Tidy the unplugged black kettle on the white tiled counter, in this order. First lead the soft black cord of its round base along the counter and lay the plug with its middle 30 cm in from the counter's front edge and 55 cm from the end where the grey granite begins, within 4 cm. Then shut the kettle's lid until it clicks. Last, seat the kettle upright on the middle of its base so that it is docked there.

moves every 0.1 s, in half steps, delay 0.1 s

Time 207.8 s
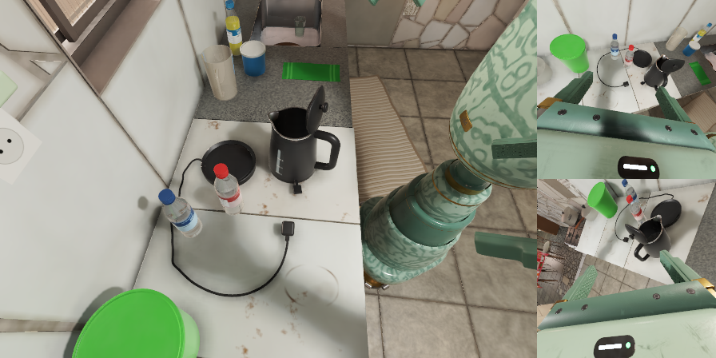C560 R560573393446563444458537583110e608574484 L551560279429559539552506585110e654544227

hold
L500500503
L494500513503506503500
L484500531509514505500e476508495
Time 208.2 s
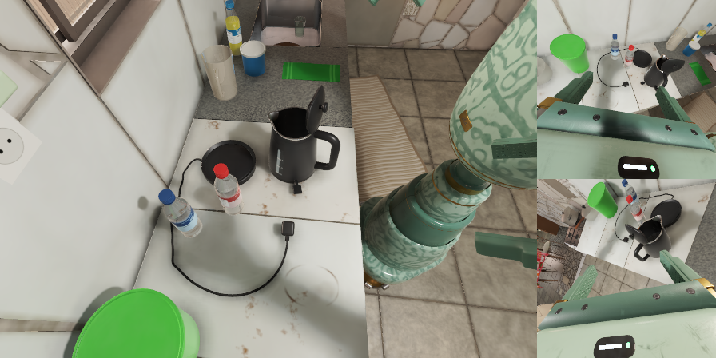C560 R560573392446563444458537583110e608574484 L551560279429559539552506585110e654544227

L471502549516522509500e458514493
L461502567522528514500e441524492
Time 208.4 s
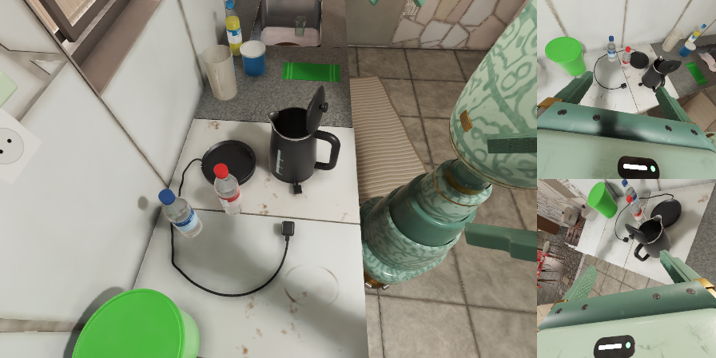C560 R560573393446563444458537583110e608574484 L550560282430557544556505583110e651545227

L452502580530532518500e428534491
L444500584539530523500e417548495
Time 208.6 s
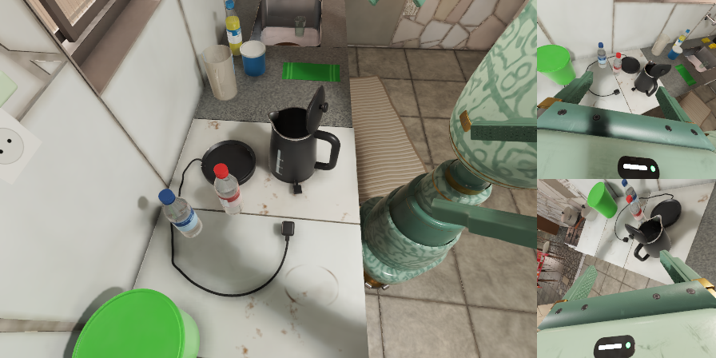C560 R560573393446563444458537583110e608574484 L546560289433550555564502577110e646547226

L435502581544522525500e411566499
L423508574549510526500
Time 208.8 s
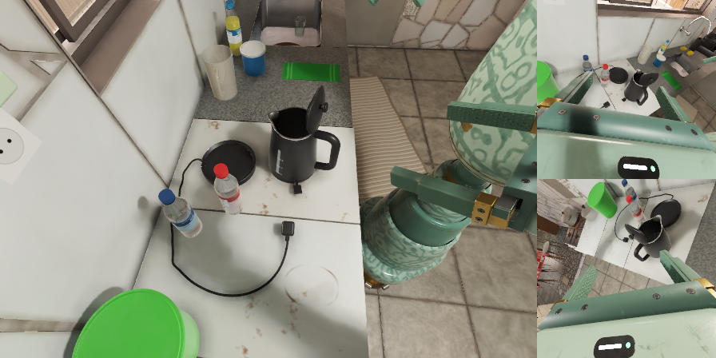C560 R560573393446563444458537583110e608574484 L540560297437537568572497569110e637552225

L411526558553496522500
L401552539551480515500
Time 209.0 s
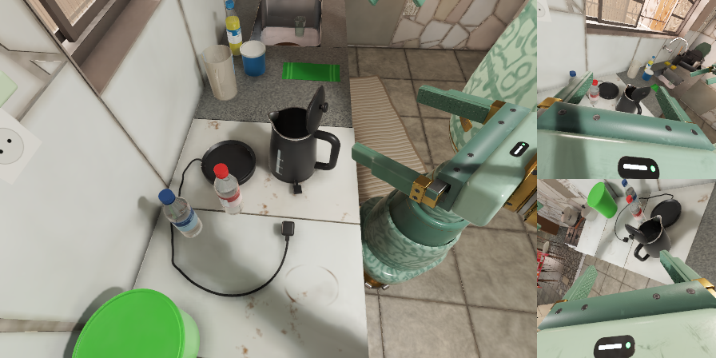C560 R560573392446563444458537583110e608574484 L532561305438519576576492564110e628560225

L396588519546466502500
L401630507538454490500e444632549
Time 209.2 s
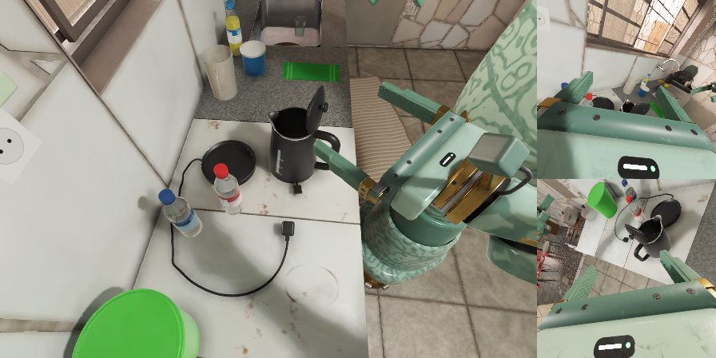C560 R560573393446563444458537583110e608574484 L522565309433502575574484566110e619570228

L418676503525448477500e462634560
L442718506510448461500e478630568
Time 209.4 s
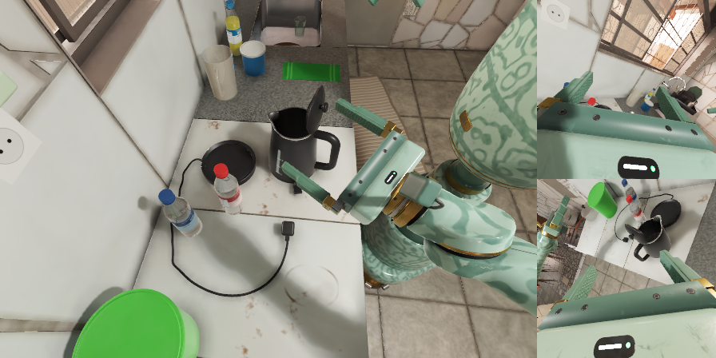C560 R560573393446563444458537583110e608574484 L511577310423493564563472573110e612584233

L472732505490450454500e495620570
L502730501468458454500e508604567
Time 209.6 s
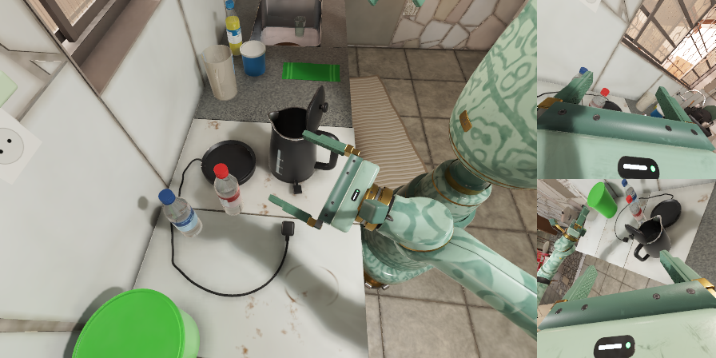C560 R560573392446563444458537583110e608574484 L504599311412501548544462581110e610597240

L527716497455470454500e516584561
L542690494450480457500e518568555
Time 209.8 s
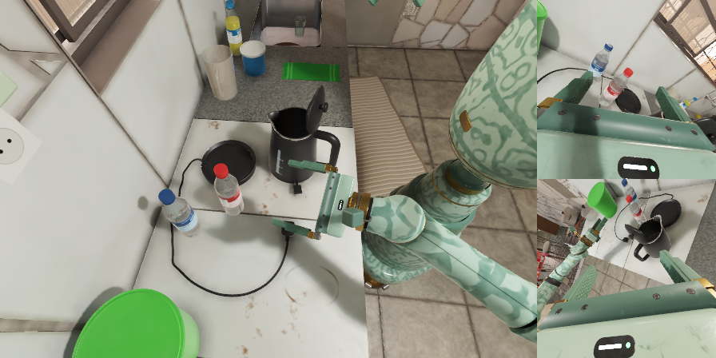C560 R560573393446563444458537583110e608574484 L503623311408519533525464590110e610608247

L549660495450490460500e518554547
L551626499458498463500e516542540
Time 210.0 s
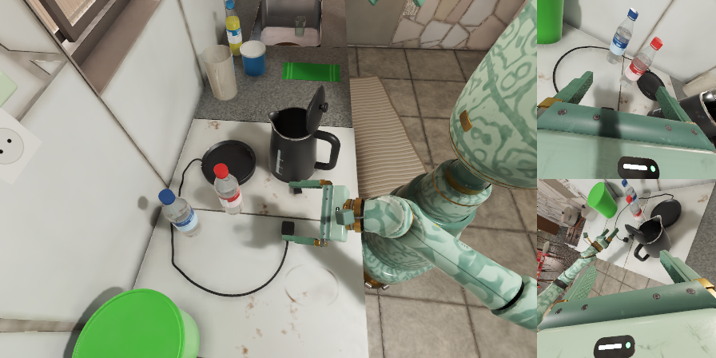C560 R560573393446563444458537583110e608574484 L507643310410538521513477596110e612616252

L547594501468502470500e514530530
L536564502479502479500e510520519
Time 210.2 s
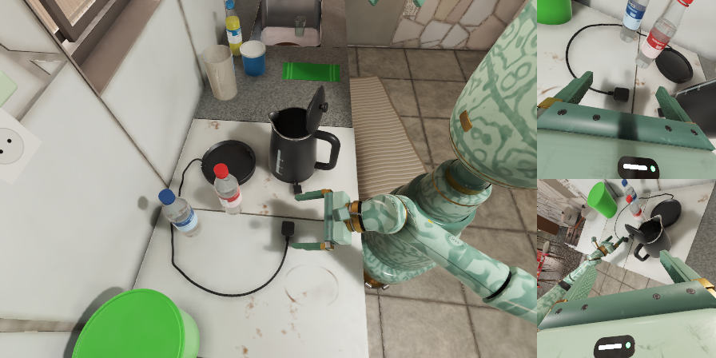C560 R560573393446563444458537583110e608574484 L512657310416552513510491599110e614620257

L518532500489502488500e504510511
L507512501
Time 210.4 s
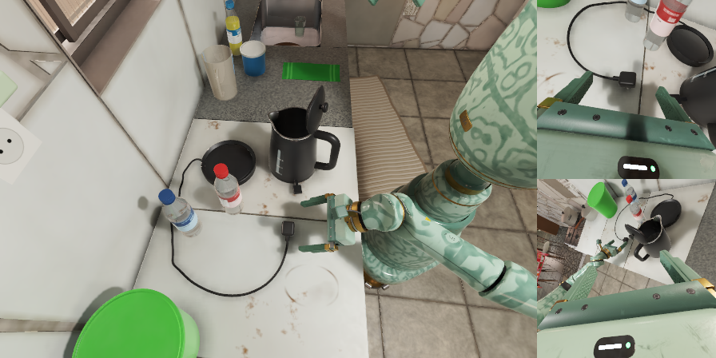C560 R560573393446563444458537583110e608574484 L516664310420560509511499599110e615623259

hold
hold
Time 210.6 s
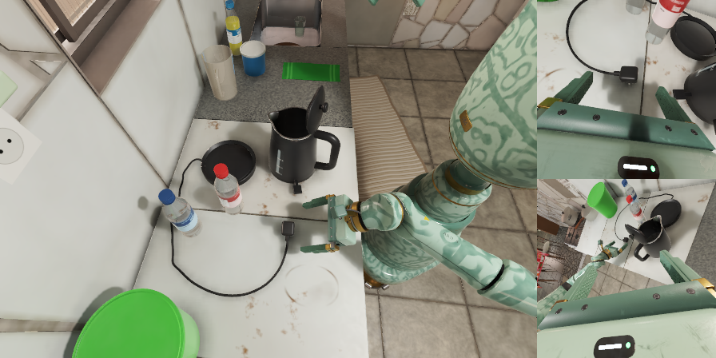C560 R560573393446563444458537583110e608574484 L517666310422562509511500599110e616623260

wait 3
L500496500
hold
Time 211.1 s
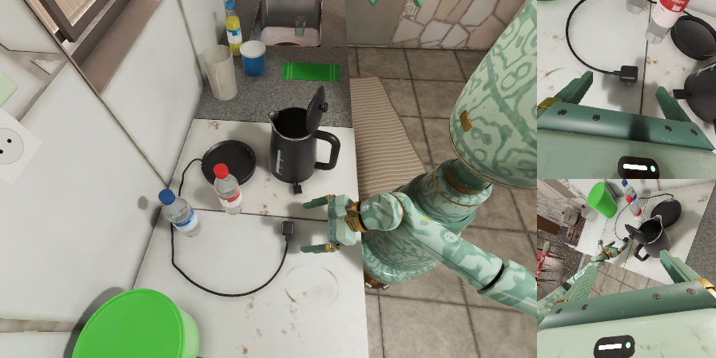C560 R560573393446563444458537583110e608574484 L517666310422562509511500599110e616623260

L501498498
hold
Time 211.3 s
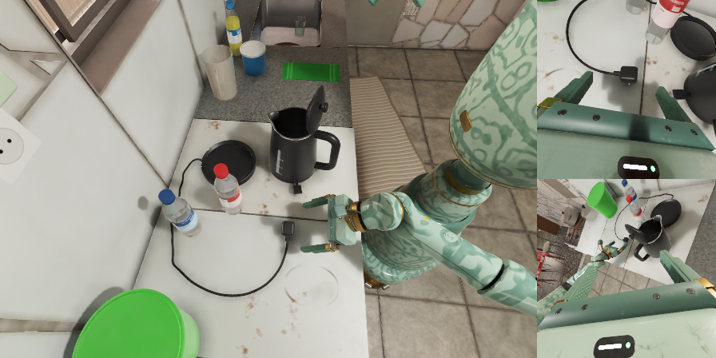C560 R560573393446563444458537583110e608574484 L517665310422562509511500599110e615623260

hold
L492508503500498500478
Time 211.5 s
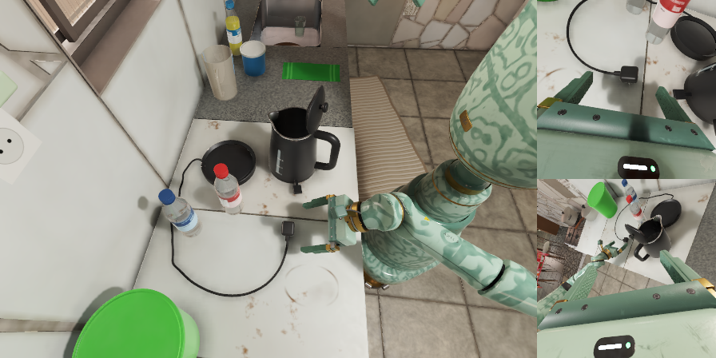C560 R560573393446563444458537583110e608574484 L517665310422562509511500599110e616623259

L481520507500498500460
L471530509500498500460
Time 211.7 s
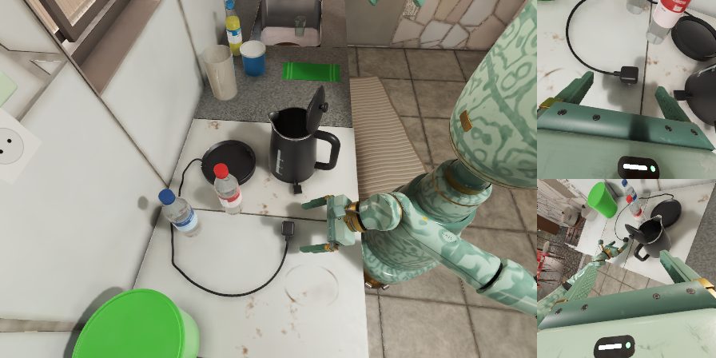C560 R560573392446563444458537583110e608574484 L516667310422562508510500599092e615623260

L465534510500498500489
L468530507
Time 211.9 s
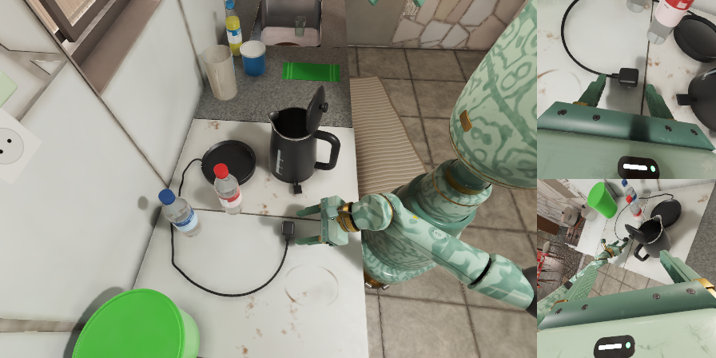C560 R560573393446563444458537583110e608574484 L512670311422562508510500600066e613624263

L475520505
L487510502
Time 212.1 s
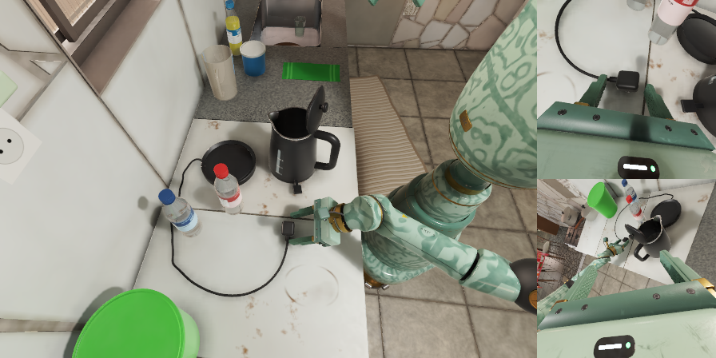C560 R560573393446563444458537583110e608574484 L509673312422562507509500600066e610625266

L497502500
hold
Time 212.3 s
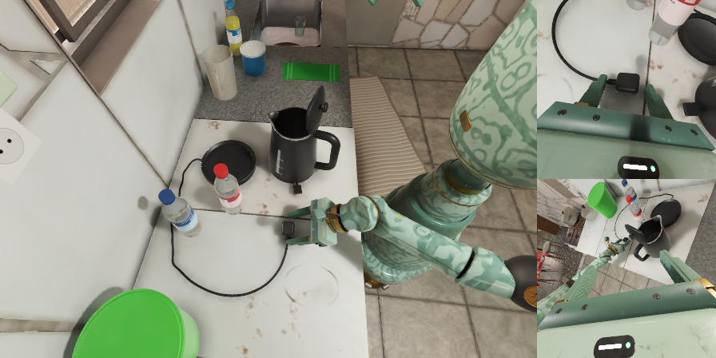C560 R560573393446563444458537583110e608574484 L508674312422562507509500600066e609625268

L503500500500500500460
L500500500500500500460
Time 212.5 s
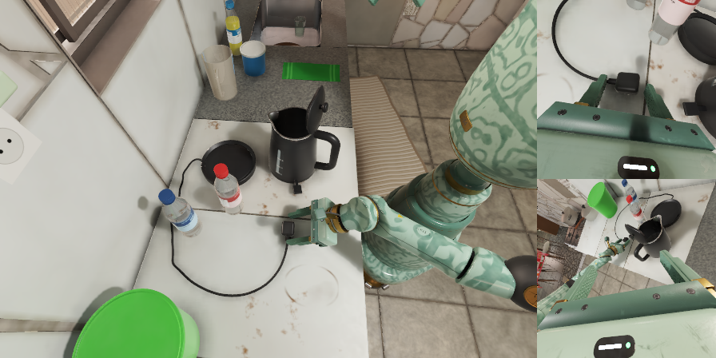C560 R560573393446563444458537583110e608574484 L508674312422562507509500600063e609625268

L500498500500500500460
L500500500500500500490
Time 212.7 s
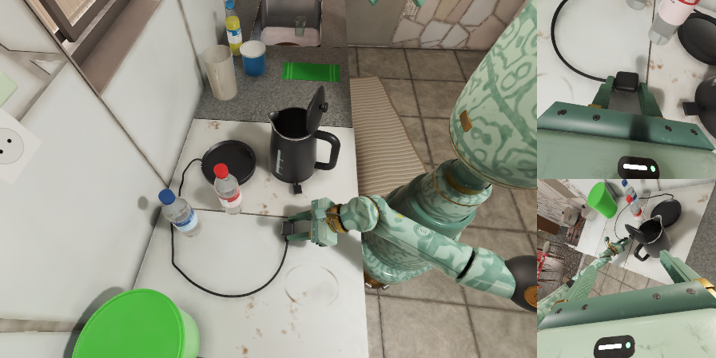C560 R560573393446563444458537583110e608574484 L508674312422562507509500600043e609625268

L501500498500500500490
L501500498500500500490
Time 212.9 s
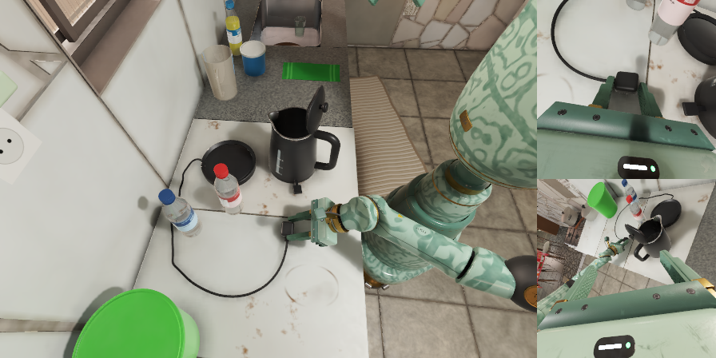C560 R560573393446563444458537583110e608574484 L508674312422562508509500600042e609625268

L501498498
L497488497
L492476493
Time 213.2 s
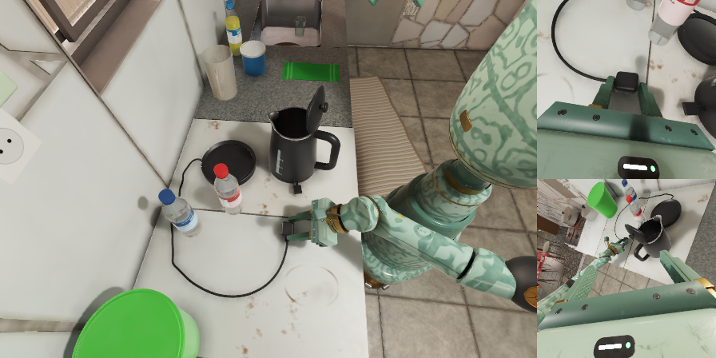C560 R560573393446563444458537583110e608574484 L508674312422562507509500600042e609625267

L491468492
L492468491
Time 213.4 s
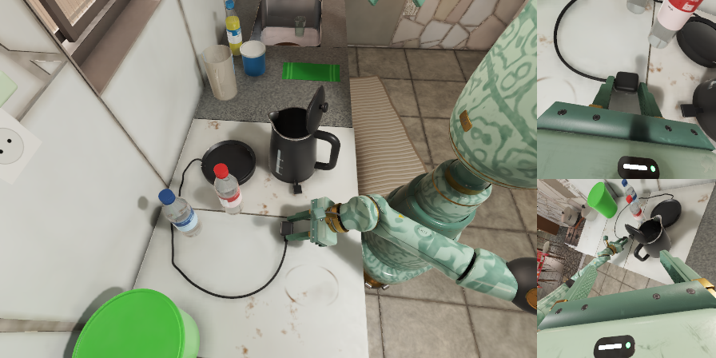C560 R560573393446563444458537583110e608574484 L507671311422562507509500600042e609624267

L494478495
hold
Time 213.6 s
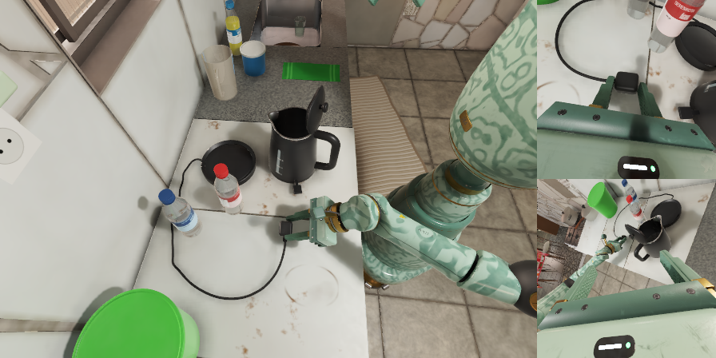C560 R560573393446563444458537583110e608574484 L506668310422562507509500600042e608623265

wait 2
L503500500
L497500495500498500500
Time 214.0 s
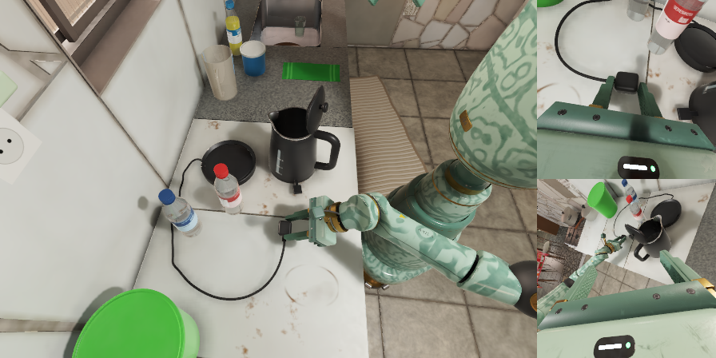C560 R560573393446563444458537583110e608574484 L506668310422562507509500600042e608622265

L487498484
L472498468500496500500
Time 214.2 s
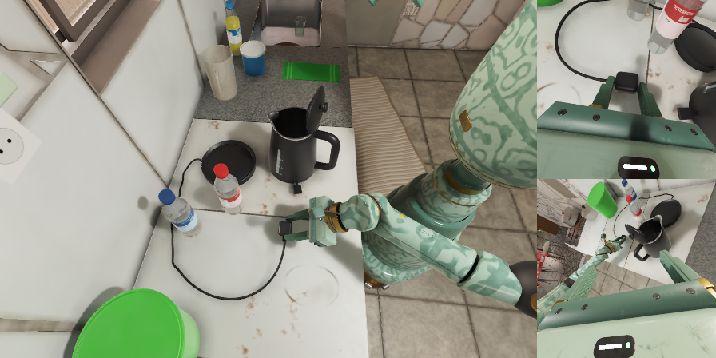C560 R560573393446563444458537583110e608574484 L506668310422562507509500600042e608623265

L452498448500494500500
L438498434500494500500
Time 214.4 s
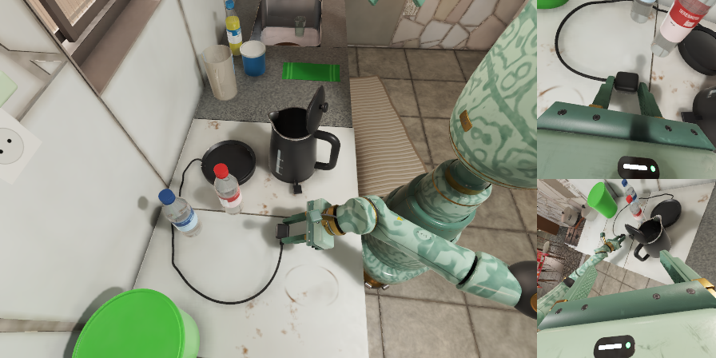C560 R560573393446563444458537583110e608574484 L503668307422562506508500600042e606621265

L431496424499492502500
L429496420499492502500
